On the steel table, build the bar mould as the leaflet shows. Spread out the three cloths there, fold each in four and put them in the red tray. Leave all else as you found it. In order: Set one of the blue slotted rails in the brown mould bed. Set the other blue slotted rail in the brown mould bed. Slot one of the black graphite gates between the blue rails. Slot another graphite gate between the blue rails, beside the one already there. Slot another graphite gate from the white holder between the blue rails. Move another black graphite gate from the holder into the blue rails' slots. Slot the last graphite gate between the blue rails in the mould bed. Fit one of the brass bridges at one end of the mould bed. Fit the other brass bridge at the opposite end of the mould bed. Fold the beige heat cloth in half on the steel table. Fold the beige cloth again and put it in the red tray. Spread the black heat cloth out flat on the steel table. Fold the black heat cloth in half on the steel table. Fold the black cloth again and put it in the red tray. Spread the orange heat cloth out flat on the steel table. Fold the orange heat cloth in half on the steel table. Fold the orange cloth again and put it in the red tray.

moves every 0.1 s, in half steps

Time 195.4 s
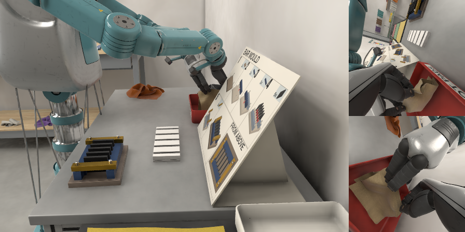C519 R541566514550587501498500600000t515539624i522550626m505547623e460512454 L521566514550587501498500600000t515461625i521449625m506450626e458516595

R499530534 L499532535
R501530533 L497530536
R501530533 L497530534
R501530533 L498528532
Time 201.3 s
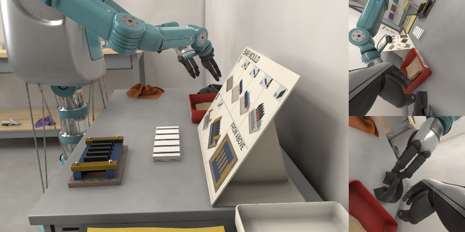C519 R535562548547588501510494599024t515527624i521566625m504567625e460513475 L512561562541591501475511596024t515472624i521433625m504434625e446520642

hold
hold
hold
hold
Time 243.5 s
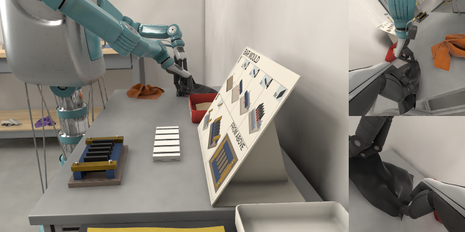C519 R501587581500600500598500482000t515537625i517549625m506544567e450519519 L499574620500600500464500593000t513452620i522453623m504445625e426518664

Rm500500497
R499506496m500500497
Rm500501498
Rm500501498
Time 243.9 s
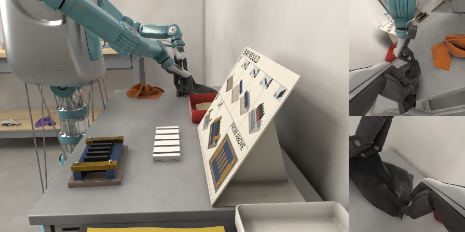C519 R501587581500600500598500482000t515537625i517549625m506544563e450520519 L499574620500600500464500593000t513452620i522453623m504445625e426518664

R501508498
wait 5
R499506496
hold
hold
hold
R501504498
R501500498 L500498500
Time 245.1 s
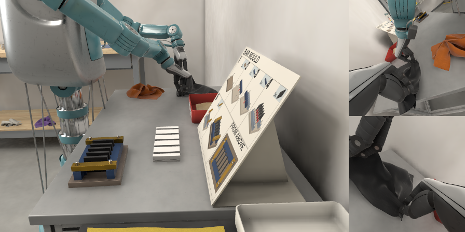C519 R501587581500600500598500482000t515537625i517550625m506545562e450520519 L499574620500600500464500593000t513452620i522453623m504445625e426518664

R501494496500498500500 L500496500
R499484496 L500492500500498500500
R499474496500496500500 L499488498
R499464496500494500500 L499484498500498500500
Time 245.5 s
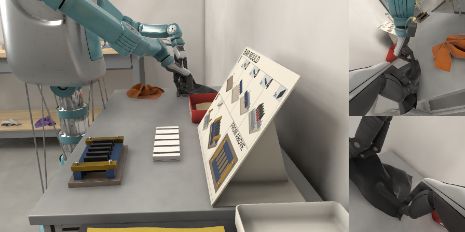C519 R501585581500600500599500483000t515537625i517550625m506545562e452519517 L499573620500600500463500593000t513452620i522453623m504445625e426517665

R498456494500492500500 L499476498500496500500
R498446494500492500500 L499470496
R498440492500492500500e528478472 L499466496500496500500
R497438490500490500500e536464472 L498462494500496500500
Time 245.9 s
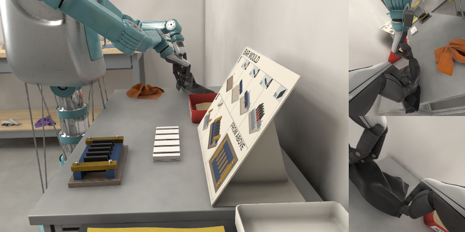C519 R500573579500600500599500489000t515537625i517550625m506545562e456517511 L499567619500600500460500592000t513452620i522453623m504445625e425515666

R497438490498490501500e532464473 L498460494500496500500
R497438490498490501500e527468476 L498458492500496500500
R495438489501490502500e530462473 L497454490500494500500
R496436486501490502500e530456471 L497450488500494500500
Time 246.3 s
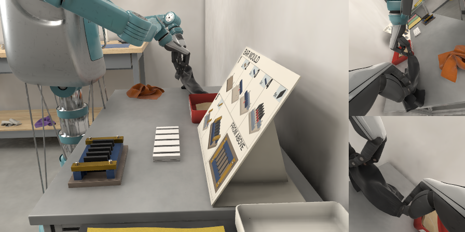C519 R500560577500600500600500497000t515537625i517550625m506545562e463509505 L498557618500600500457500590000t513452620i522453623m504445625e425513669

R495438483500488500500e523462471 L496444486500492500500
R495438483500488500500 L498440484500492500500
R495438483500488500500 L497440480500490500500
R495438481498488501500 L495440481500490500500
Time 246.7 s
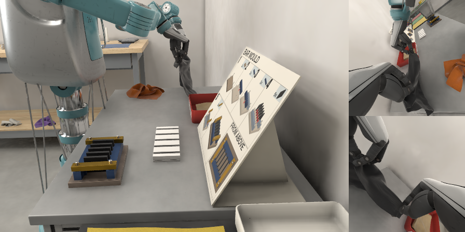C519 R499546573501600500600499505000t515537625i517549625m506545562e467502498 L498545614500600500452500588000t513452620i522453623m504446625e427509670

R494440477499488502500 L494440477500490500500
R491440473501488502500 L493442473500492500500
R490444470500488500500e512470461 L490444470498492501500
R489448468500488500500 L489448468500492500500
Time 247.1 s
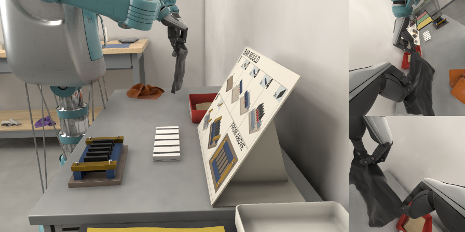C519 R497534568500600500599500514000t515537625i517549625m506545562e469497491 L496533609500600500446500584000t513452620i522453623m504446625e430506670

R489450468500490500500 L489452468500492500500
R490456472498490501500 L490458472500492500500
R492470479498492501500 L492470479
R495482489 L494482487500498500500
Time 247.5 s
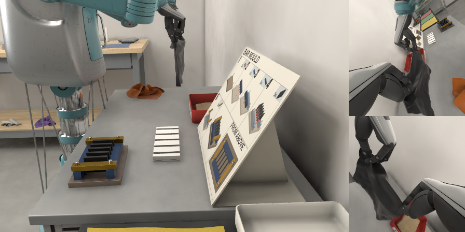C519 R495525562500600500598500521000t514537625i517549625m506545562e470493485 L494524603500600500442500581000t513452620i522453623m504446625e434504668

R498490494500498500500 L498490494
hold
hold
hold
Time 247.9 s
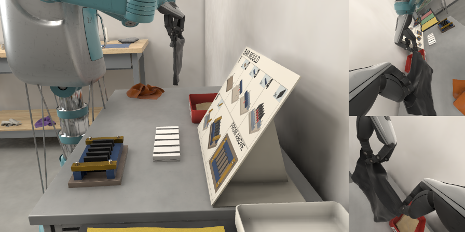C519 R494524561501600500597500522000t514537625i517549625m506545562e470492484 L494523602500600500441500581000t513452620i522453623m504446625e435504668

hold
hold
hold
hold
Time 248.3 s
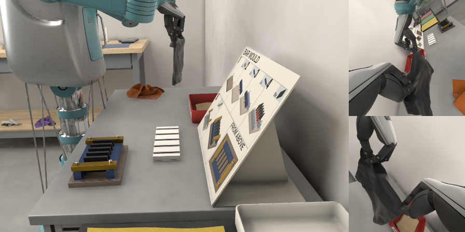C519 R494524561501600500597500522000t514537625i517549625m506545562e470492484 L494523602500600500441500581000t513452620i522453623m504446625e435504668

hold
hold
hold
hold
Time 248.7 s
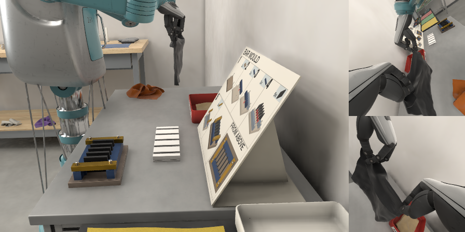C519 R494524561500600500597500522000t514537625i517549625m506545562e470492484 L494523602500600500441500581000t513452620i522453623m504446625e435504668

hold
hold
hold
hold
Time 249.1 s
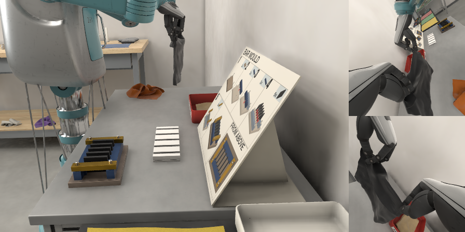C519 R494524561500600500597500522000t514537625i517549625m506545562e470492484 L494523602500600500441500581000t513452620i522453623m504446625e435504668

hold
hold
hold
hold
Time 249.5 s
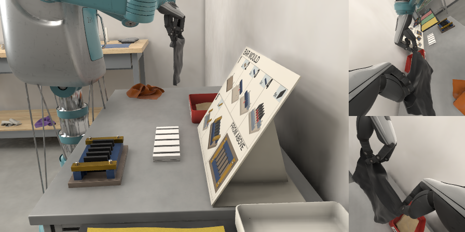C519 R494524561500600500597500522000t514537625i517549625m506545562e470492484 L494523602500600500441500581000t513452620i522453623m504446625e435504668

hold
hold
hold
hold
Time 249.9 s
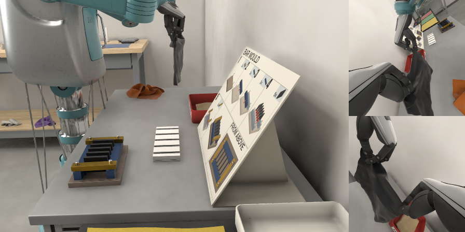C519 R494524561500600500597500522000t514537625i517549625m506545562e470492484 L494523602500600500441500581000t513452620i522453623m504446625e435504668

hold
hold
hold
hold
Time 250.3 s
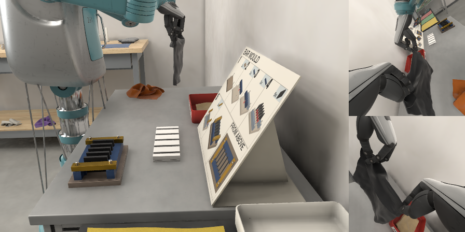C519 R494524561500600500597500522000t514537625i517549625m506545562e470492484 L494523602500600500441500581000t513452620i522453623m504446625e435504668

hold
hold
hold
hold
hold
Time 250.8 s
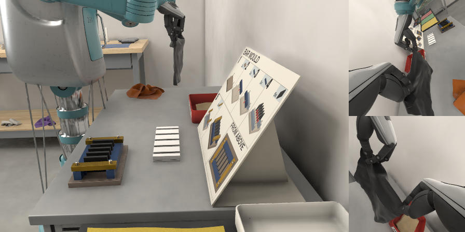C519 R494524561500600500597500522000t514537625i517549625m506545562e470492484 L494523602500600500441500581000t513452620i522453623m504446625e435504668

R502500491 L500502492
R503502479 L501502479
R502502460501500502500 L504502460
R504502445 L504502447500502500500
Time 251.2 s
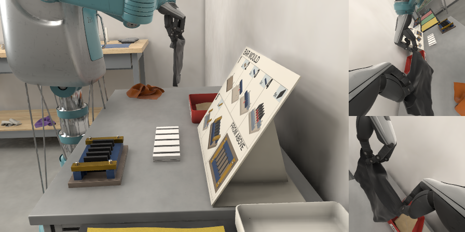C519 R495524557500600500597500522000t514537625i517550625m506545562e470493480 L494523598500600500441500581000t513452620i522453623m504446625e437505666

R506502432 L505504434
R504504424 L505506428500504500500
R504506422e474496420 L506504424
R506506422 L506506424498502501500
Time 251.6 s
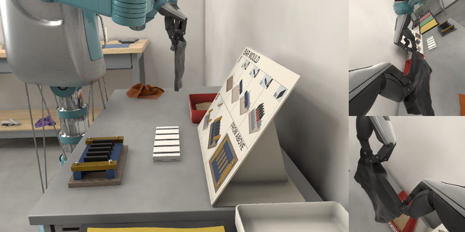C519 R496525542500600500597500522000t514537625i517550625m506545562e465493465 L495524583500600500443500582000t513452620i522453623m504446625e445508656

R508510423 L507510426498502501500
R511516425 L507514428500504500500
R512524428 L510520429
R512530430 L513528432
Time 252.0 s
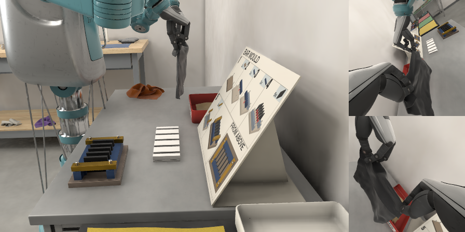C519 R498529524500600500597500522000t514537625i517550625m506545562e457493450 L497528566500600500445500584000t513452620i522453623m504445625e452510644

R512536437 L514534436
R509540442 L511536441
R500542454 L505540451
R490544470 L498542463
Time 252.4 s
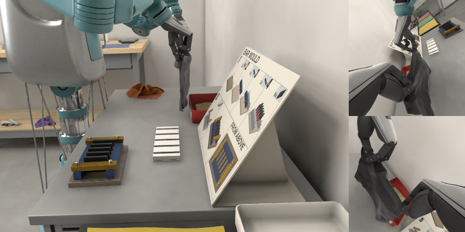C519 R499537513500600500597500522000t514537625i517550625m506545562e448495440 L499536554499600500445500584000t513452620i522453623m504445625e455513634

R480544487 L490544478
R472544495 L482546488
R466542499e480514487 L474546497
R463542500e482510488 L469544500
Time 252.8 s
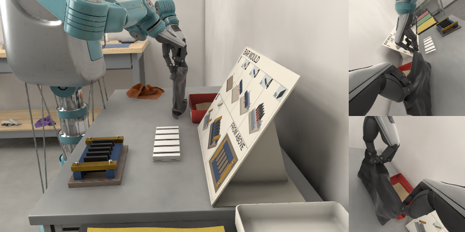C519 R493546511500600500597500522000t514537625i517550625m506545562e444499437 L495546552500600500445500584000t513452620i522453623m504445625e451518633

R459538501 L466540499
R456536499 L463538500
R456534497 L461538500
R454534500 L458536499
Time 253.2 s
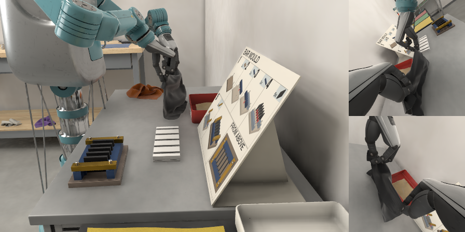C519 R484554511500600500597500522000t514537625i517550625m506545562e439502435 L487554552500600500445500583000t513452620i522453623m504445625e446524636

R454534500 L458536499
R454534500 L458536499
R454534500 L458534499
R454532500 L458534497
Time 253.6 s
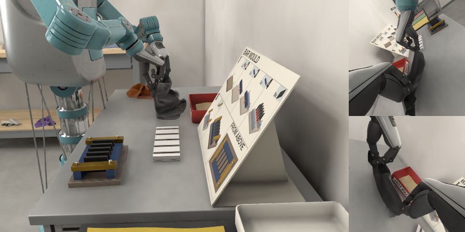C519 R474561511500600500597500522000t514537625i517550625m506545562e435506434 L478561551500600500445500584000t513452620i522453623m504445625e440528637

R454532500 L458534499
R456532499 L456532499
R458530499 L459530501
R463526500 L465526499
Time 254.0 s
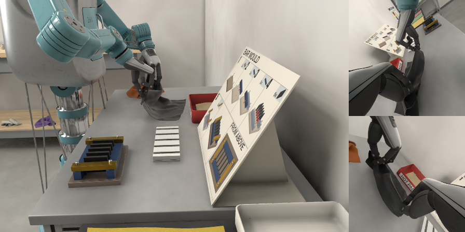C519 R466567511500600500597500522000t514537625i517550625m506545562e430510433 L470567551500600500445500583000t513452620i522453623m504445625e434532639

R473518501 L475518499e487506506
R484512500 L485512498
R492506500 L494506500
hold
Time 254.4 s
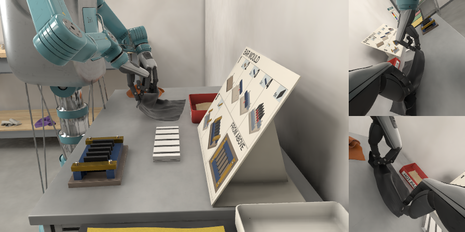C519 R462570511500600500597500522000t514537625i517550625m506545562e427511433 L466570551500600500445500583000t513452620i522453623m504445625e431533640

hold
hold
B496500500
B483500500
B469500500
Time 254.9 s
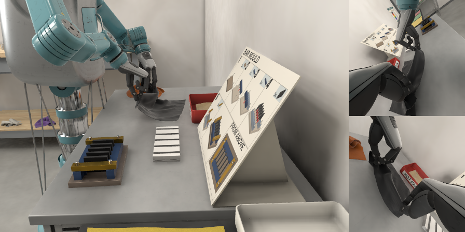C519 R460570511499600500597501522000t514537625i517550625m506545562e425511433 L464570551499600500445500583000t513452620i522453623m504445625e429533640

B461500500
B463500499
B475500499
hold
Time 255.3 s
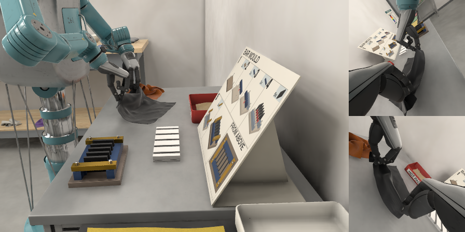C519 R443570511500600500598500522000t514537625i517550625m506545562e409511433 L448570551500600500445500584000t513452620i522453623m504445625e414533639

hold
hold
hold
hold
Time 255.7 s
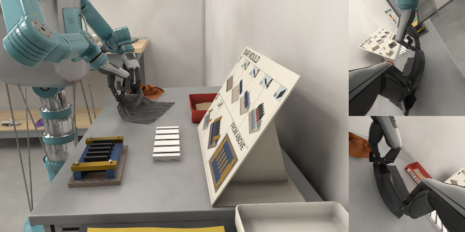C519 R444570511500600500598500522000t514537625i517550625m506545562e410511433 L449570551500600500445500584000t513452620i522453623m504445625e414533639

hold
hold
R506494500 L506494500
R514484498 L510484499500502500500
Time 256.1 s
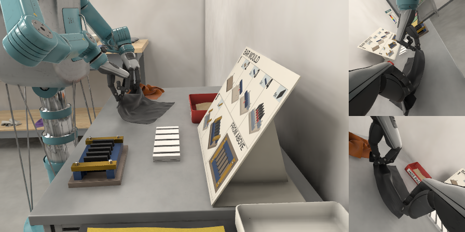C519 R444570511500600500598500522000t514537625i517550625m506545562e410511433 L449570551500600500445500584000t513452620i522453623m504445625e414533639

R526470497 L522470498
R538458496 L532458497500504500500
R546448496 L541446497500504500500
R553442496500498500500 L545440498500506500500
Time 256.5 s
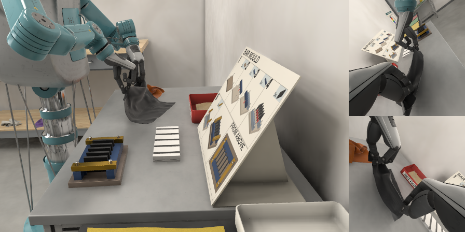C519 R452561510500600500598500522000t514537625i517550625m506545562e414507432 L455561550500600500447500585000t513452620i522453623m504445625e420529638

R559438494 L549438497500506500500
R563438495 L553436496500506500500
R563438495 L554434494500506500500
R563436495e530464504 L555434495500508500500
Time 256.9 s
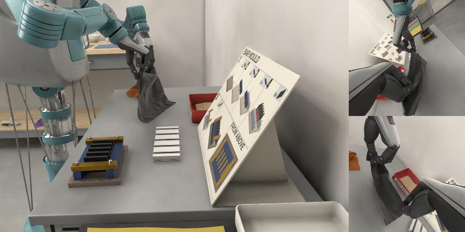C519 R463550509500600500597500523000t514537625i517550625m506545562e419501433 L465549550500600500451500587000t513452620i522453623m504445625e430522635

R565438495e531464506 L555436495500508500500
R567440494 L555438495500508500500
R567446494 L556444493500510500500
R569452494 L558450492499510498500
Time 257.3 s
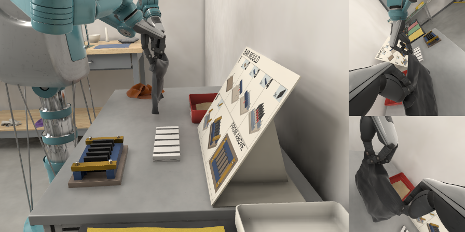C519 R478536508499600500597501523000t514537625i517550625m506545562e426494435 L478535548499600500457500590000t513452620i522453623m504445625e439513630

R569458494 L558458492499510498500
R569464496 L558466492500510500500
R567474496 L552484492500510500500
R563486495 L544502492500508500500
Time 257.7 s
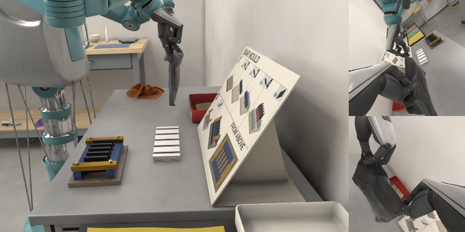C519 R493528507499600500597501523000t514537625i517550625m506545562e432491439 L490528547499600500464500593000t513452620i522453623m504445625e445505624

R553502496 L528520497499506498500
R541516499 L514532498499506498500
R525530499 L498542499
R506540500e498508501 L483546498500502500500
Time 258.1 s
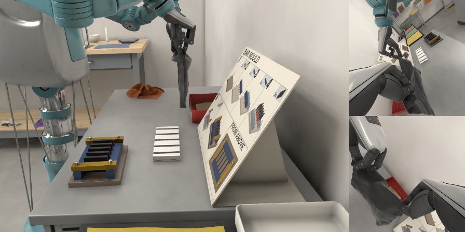C519 R502531506499600500597501523000t514537625i517550625m506545562e435492443 L493534546500600500468500595000t513452620i522453622m504445625e444506622

R489548499e490514494 L471546500500502500500
R477548498e482520488 L465544499
R465548499e477522485 L458544499500502500500
R458546499 L454544498
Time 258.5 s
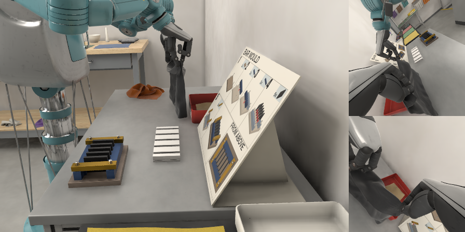C519 R498541506500600500597500523000t514537625i517550625m506545562e432496441 L486543546500600500469500595000t513452620i522454622m504445625e440513625

R452546499 L450542499500502500500
R448546500 L450542499
R448544500 L450542499500502500500
R448544500 L452542499500504500500
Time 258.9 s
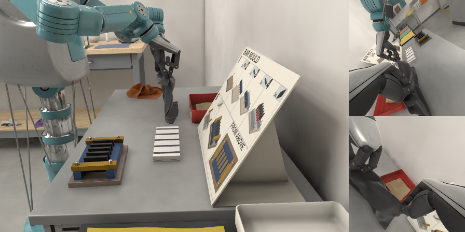C519 R487550506500600500597500523000t514537625i517550625m506545562e426500437 L476552545500600500470500595000t513452620i522454622m504445625e434520629

R448544498 L452540499
R448544498 L452540500
R450542499 L454538500500502500500
R452542500 L454536500
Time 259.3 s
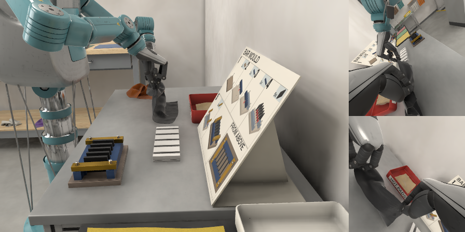C519 R476559506500600500597500523000t514537625i517550625m506545562e420504434 L466561545500600500472500596000t513452620i522454622m504445625e428525631

R454540500 L456534499
R454536498e479508491 L458534499
R454534498 L458534499500502500500
R456534499 L458534499
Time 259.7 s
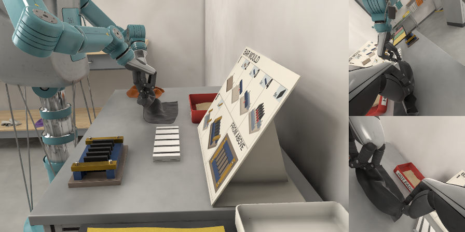C519 R468566506500600500597500523000t514537625i517550625m506545562e415507433 L458567545500600500472500596000t513452620i522454622m504445625e422530633

R456536499 L458534499
R456536499 L458532499
R458534499 L462530498
R464530497 L466526499500502500500
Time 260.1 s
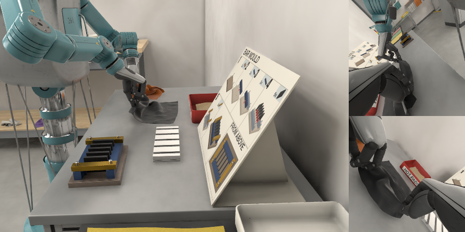C519 R457575506500600500597500523000t514537625i517550625m506545562e410510432 L448575545500600500473500596000t513452620i522454622m504445625e417533635

R475520499 L475520501
R484512500 L485512500
R492506500 L492506500
L498502501
